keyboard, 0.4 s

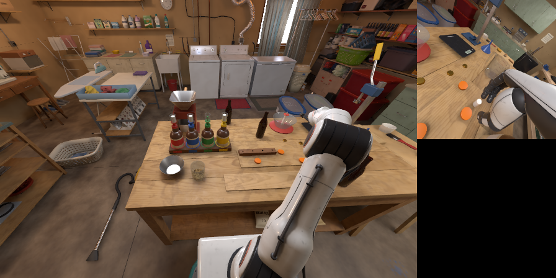R 647 614 595, -2 100 0, 98 2 18, 35, tips 21 38 177, 34 95 178, 9 95 178, -14 57 93, -31 55 85. Base. Camera 748, 0 66 75, 100 0 0

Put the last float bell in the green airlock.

> d35 f36 w1 e4
